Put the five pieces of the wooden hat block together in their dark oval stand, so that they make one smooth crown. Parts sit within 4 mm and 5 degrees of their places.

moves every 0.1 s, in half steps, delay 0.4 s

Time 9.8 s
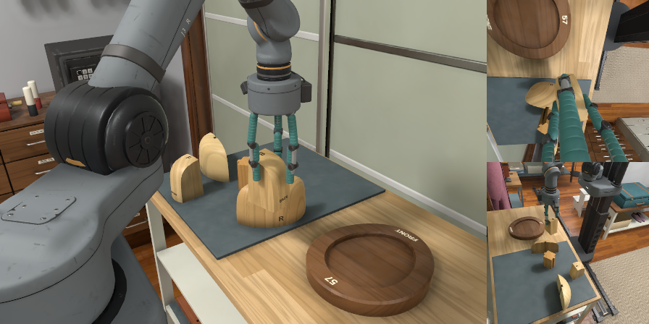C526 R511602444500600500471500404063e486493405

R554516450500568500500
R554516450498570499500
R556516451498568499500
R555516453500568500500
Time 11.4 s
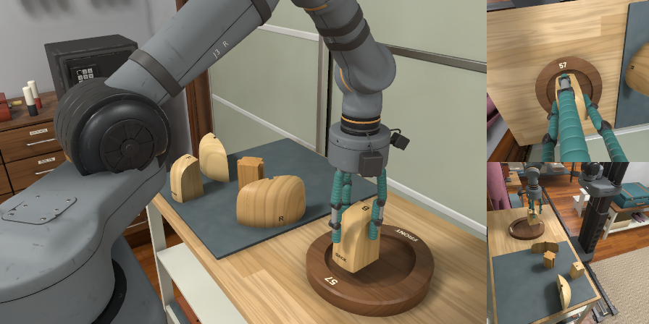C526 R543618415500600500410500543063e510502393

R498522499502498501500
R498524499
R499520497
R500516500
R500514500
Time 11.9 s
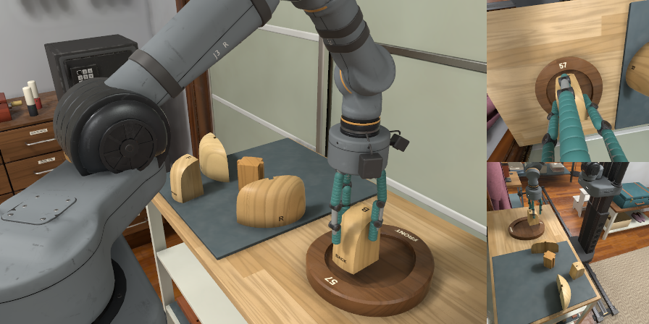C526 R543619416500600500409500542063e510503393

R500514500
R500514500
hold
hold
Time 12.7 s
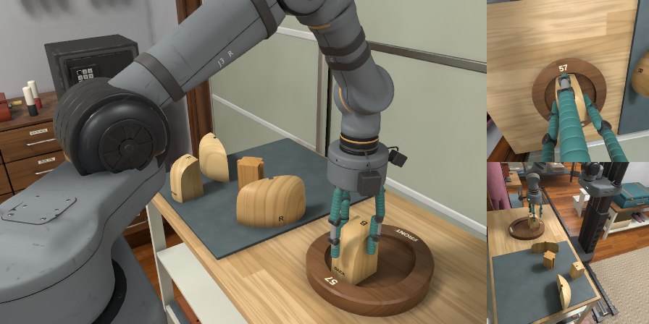C526 R543626415499600500409499542063e512507394

hold
hold
hold
hold
hold
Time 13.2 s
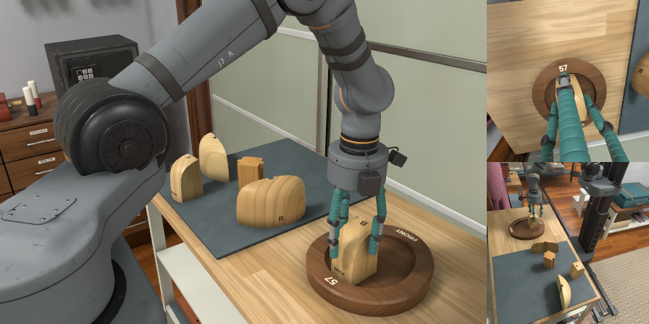C526 R543626415499600500409499542072e512507394

hold
hold
R500480500500500500508
R500458500
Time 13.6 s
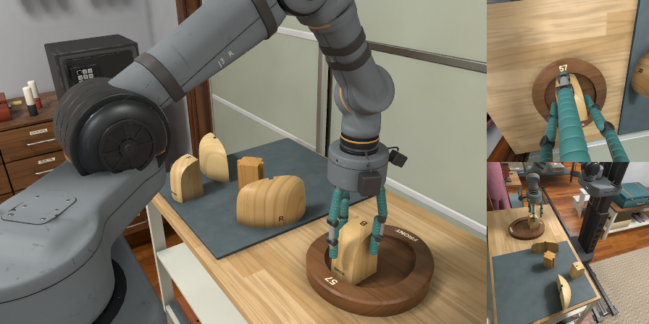C526 R543626415499600500409499542072e512507394

R500438500
R500432500
R500442500
R500458500
R499478502
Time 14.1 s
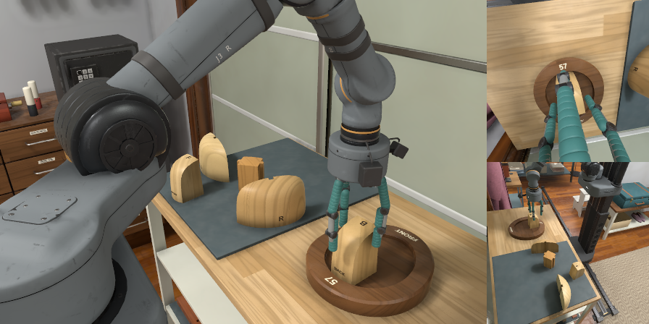C526 R543620415499600500409499541080e511504393

hold
hold
hold
hold
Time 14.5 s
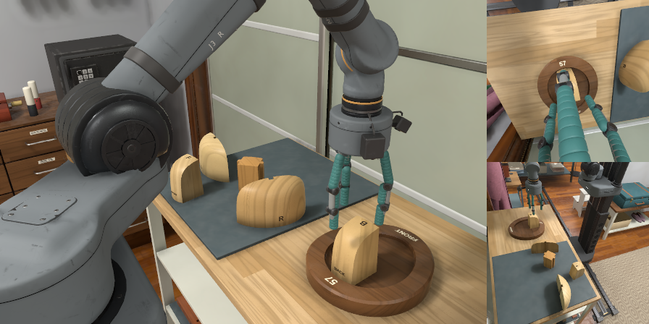C526 R543609415500600500409499542080e507497390

B500506500
B500517500
B500530500
B500541501
B500550501
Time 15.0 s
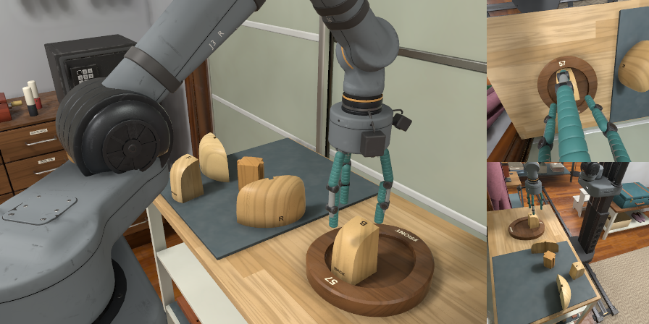C526 R543609415499600500409499542080e507497390

B500557501
R500500500 B500562500
B500565500
B500566501
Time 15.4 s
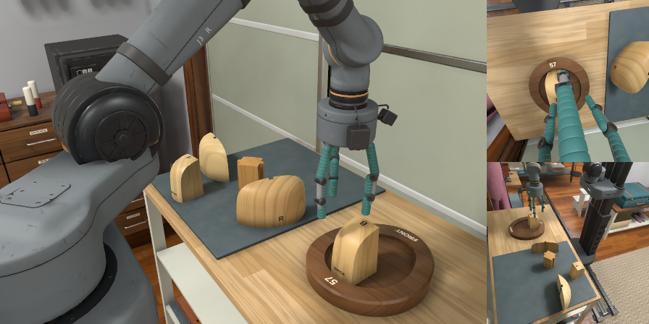C526 R537609425499600501409499542080e501497400

B500564501
B500560501
B500553501
B500545501
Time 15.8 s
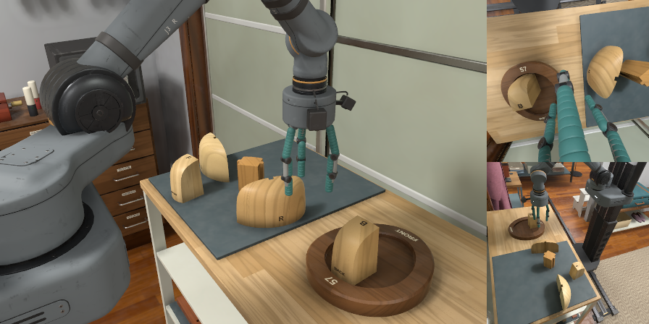C526 R524609448499600500409499541080e488497423

B500534500
B500523500
B500511500
hold
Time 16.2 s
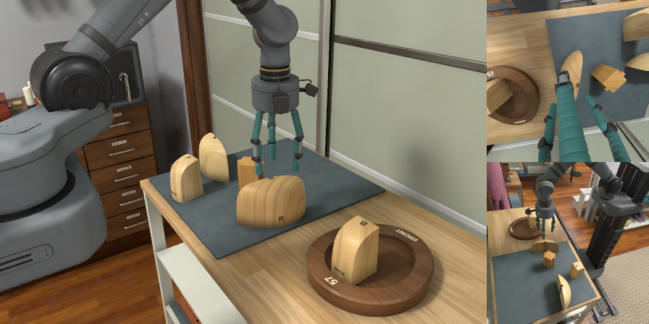C526 R510609471499600500409499541080e474497445

hold
hold
hold
hold
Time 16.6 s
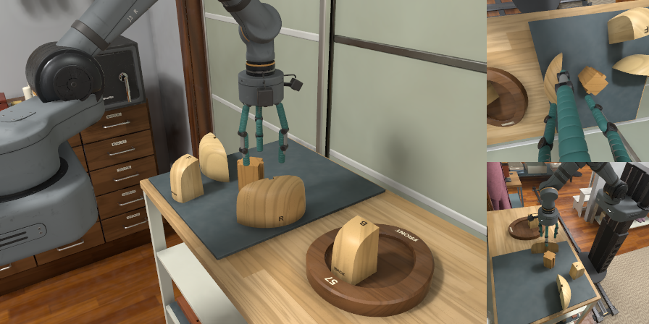C526 R504609481499600500409500541080e469497455

hold
hold
R479498512500488500519
R454498527500474500500
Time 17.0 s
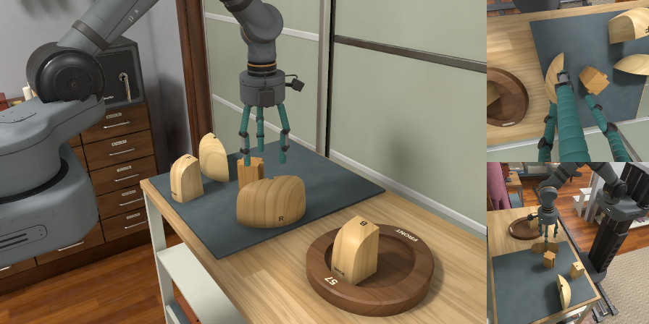C526 R505609480499600500409499541080e469497454

R428498545500458500500
R410500555500446500500
R396500561501438498500
R390498563500434500500
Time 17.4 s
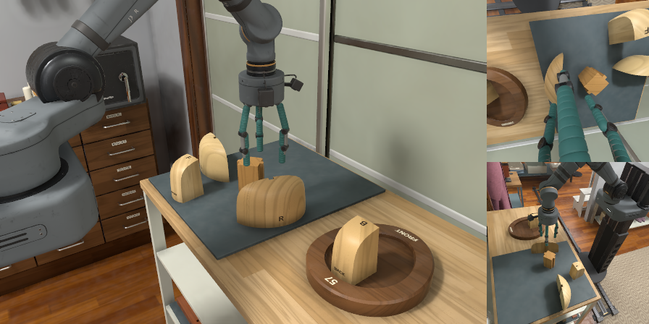C526 R503609481499600500408499538080e468496455

R388498564500434500500
R391500566500436500500
R400502561500440500500
R417504549500446500500
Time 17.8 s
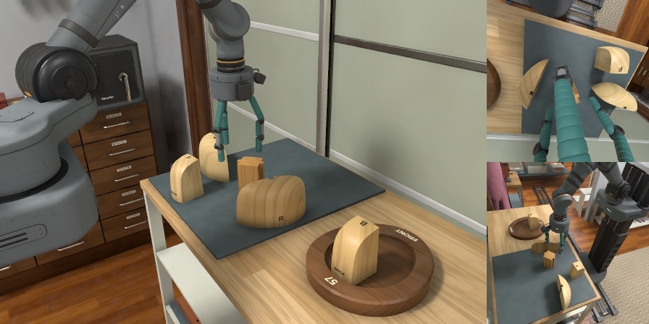C526 R485609492500600500400500501099e456494462

R449512529502458501500
R481518513502472501500
R499514502501486503500
hold
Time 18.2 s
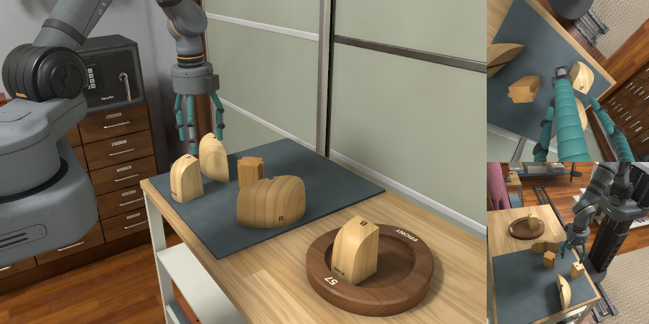C526 R462609505500600500411500455099e441493470

hold
hold
hold
hold
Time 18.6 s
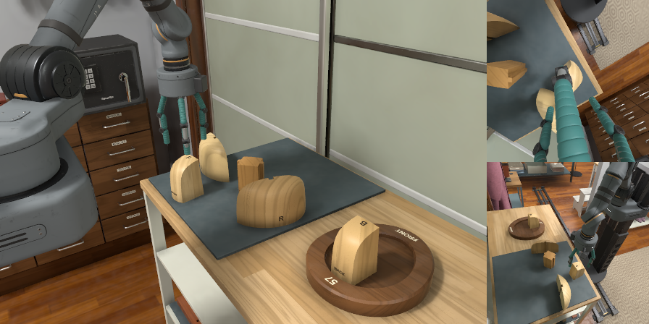C526 R455611509500600500424500435099e438495473

R500500500
hold
R498512499
R498534499
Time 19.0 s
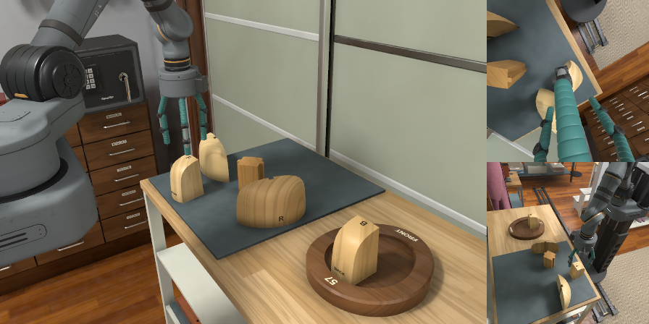C526 R455611509500600500424500435099e438495473

R498554499
R500566500
R500564500501500498480
R500554500
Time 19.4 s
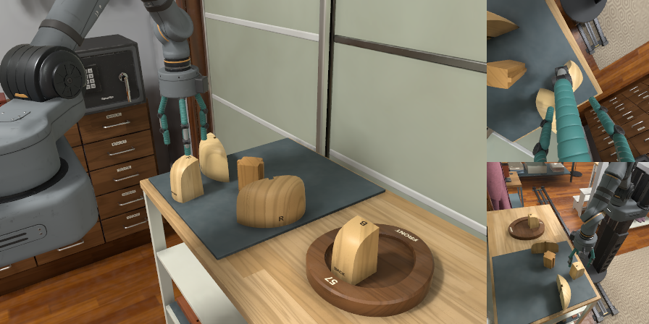C526 R455612509500600500424500435099e438495474

R500534500
R500514500
hold
hold
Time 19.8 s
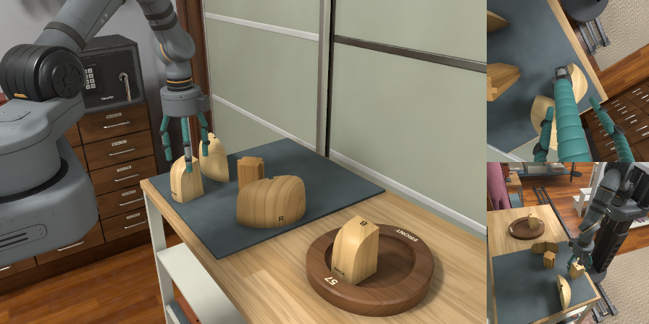C526 R455625509500600500424500435098e441503479

hold
hold
R500500500500500500460
R500500500500500500460
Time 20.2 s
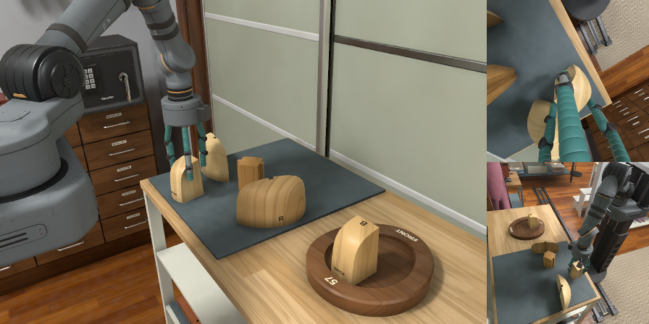C526 R455630509500600500424500435079e441506481

R500500500500500500460
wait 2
R500500500500500500460
R500500500500500500460
R500500500500500500460
R500500500500500500460
